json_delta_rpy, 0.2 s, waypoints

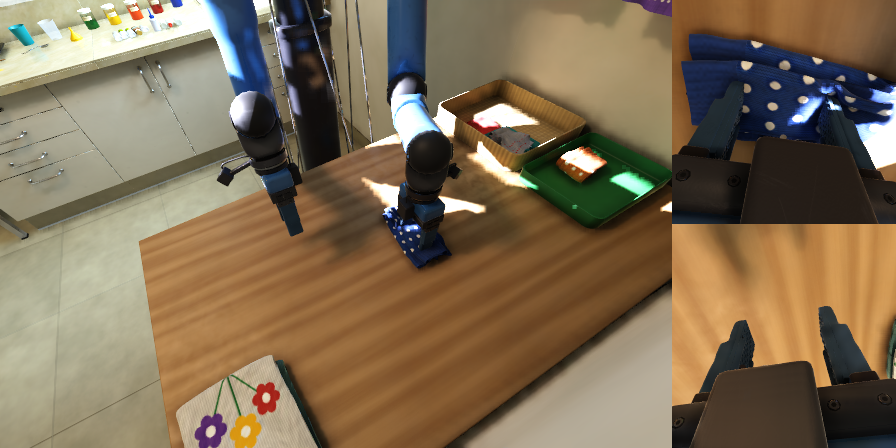R 434 -269 102, 31 0 -95, 95 -2 31, 60. L 536 -18 21, 1 0 -100, -100 3 -1, 68. Base. Camera 876 -327 601, -60 21 -77, 43 90 -8

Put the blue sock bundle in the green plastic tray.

{"right": {"position": {"x": 0.5, "y": 0.0, "z": -0.4}, "grip": 0.64}, "left": {"position": {"x": 0.3, "y": 0.0, "z": -2.4}, "rotation": {"roll": 0.1, "pitch": 0.5, "yaw": 0.0}, "grip": 0.65}, "base": {"forward": 0.1, "left": -0.1, "turn_left": 0.0}}
